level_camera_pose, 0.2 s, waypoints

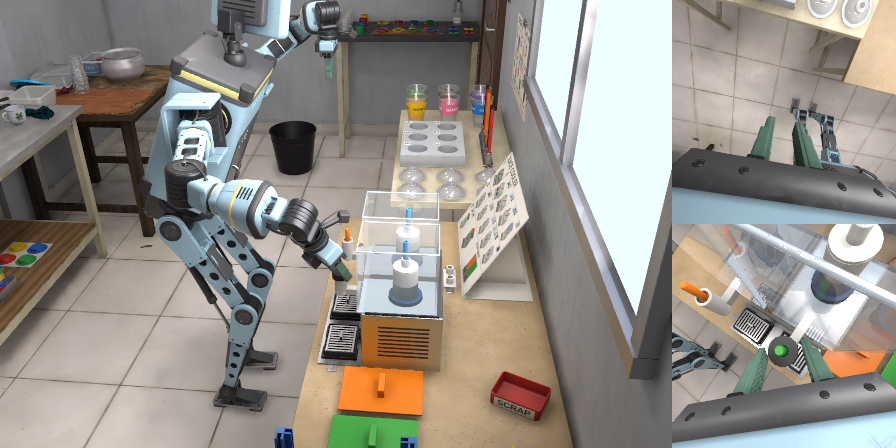R -20 877 1307, 40 86 32, 62 0 -79, 47. L -44 690 2255, 0 100 0, -13 0 -99, 25. Base. Camera 1109, -2 50 87, 100 3 0
R495719577540586532562500421047 L489672814500600500487500401025 B500500500

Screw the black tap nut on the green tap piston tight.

R495719577530586541580500441033 L489673814500600500487500401025
